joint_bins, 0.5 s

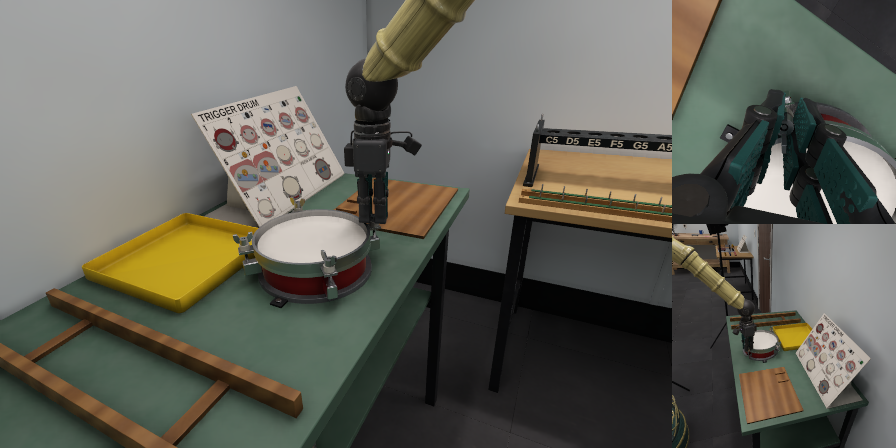R joints 145 -13 -7 102 22 -45 154, 750 -180 92, 0 0 -100, -21 98 0, 11. Torso joints 527. Base. Camera 491 482 417, 41 -80 -44, -90 -43 -6

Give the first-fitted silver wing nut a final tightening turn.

127 127 127 127 128 127 129 67 128 128 128 128
